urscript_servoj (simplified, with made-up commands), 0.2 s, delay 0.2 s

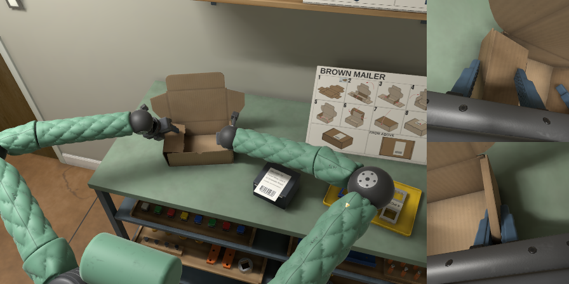R joints 117 31 -112 110 67 -55 72, 833 2 969, 65 22 -73, 32 -95 0, 10. L joints 130 55 -120 120 81 -57 93, 764 237 1008, 58 -16 -80, 29 -88 39, 54. Torso joints 476. Base. Camera -196 -347 2100, 64 26 -73, 31 -95 -7
right: servoj([2.0496, 0.5498, -1.9605, 1.9203, 1.1730, -0.9546, 1.2552])
right: rq_move(231)
left: servoj([2.2708, 0.9634, -2.1014, 2.0938, 1.4223, -0.9977, 1.6147])
left: rq_move(130)
set_torso([0.476])
set_base([0.000, 0.000, 0.0000])

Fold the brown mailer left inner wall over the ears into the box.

right: servoj([2.0348, 0.5503, -1.9661, 1.9295, 1.1139, -0.9462, 1.3018])
right: rq_move(236)
left: servoj([2.2798, 0.8919, -2.1677, 2.1558, 1.1762, -1.0943, 1.7725])
left: rq_move(182)
set_base([0.000, 0.000, 0.0006])
